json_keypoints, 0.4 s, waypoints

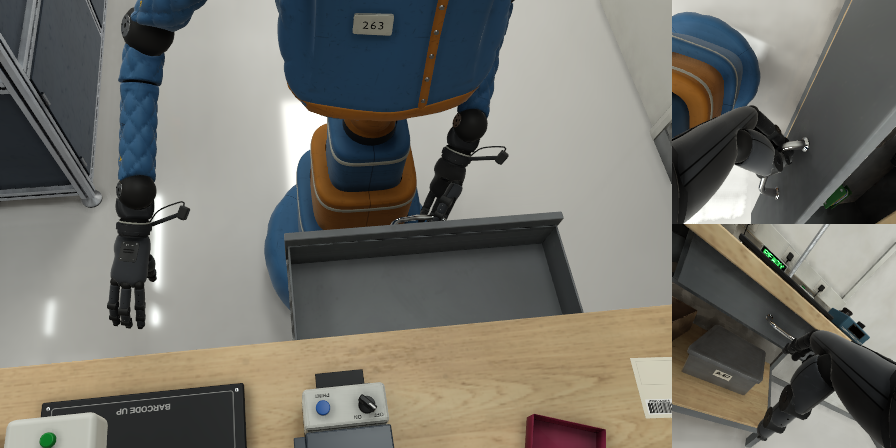R 391 -512 45, 34 -6 -94, 92 -19 34, 96, tips 17 -13 122, 29 106 123, 6 107 124, -18 107 121. L 277 107 52, 84 -52 -14, 12 -8 99, 0, tips 16 -45 122, 24 -51 124, 6 -49 124, -13 -57 122. Camera 837 -227 1208, -44 9 -89, 11 99 5
{"right": {"points": [350.3, -504.3, 158.1, 337.4, -500.9, 25.5, 444.0, -523.0, 65.2], "thumb": [16.8, -12.8, 121.9], "index": [29.1, 106.0, 123.5], "middle": [5.6, 107.4, 124.3], "ring": [-18.0, 106.8, 121.1]}, "left": {"points": [176.0, 169.3, 68.3, 278.4, 106.4, 61.5, 276.1, 107.9, 41.7], "thumb": [16.0, -44.6, 122.0], "index": [23.9, -51.5, 123.7], "middle": [5.6, -48.7, 123.7], "ring": [-13.5, -57.3, 122.0]}}

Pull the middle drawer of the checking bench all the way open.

{"right": {"points": [350.1, -504.3, 158.1, 337.2, -500.9, 25.5, 443.9, -523.1, 65.3], "thumb": [16.8, -12.7, 121.9], "index": [29.1, 105.9, 123.5], "middle": [5.6, 107.8, 124.5]}, "left": {"points": [82.3, 169.4, 66.6, 184.4, 106.0, 59.7, 182.0, 107.4, 39.9], "thumb": [23.0, -78.5, 101.1], "index": [21.9, -31.7, 113.5], "middle": [5.6, -39.6, 117.8], "ring": [-13.3, -49.2, 118.6]}}
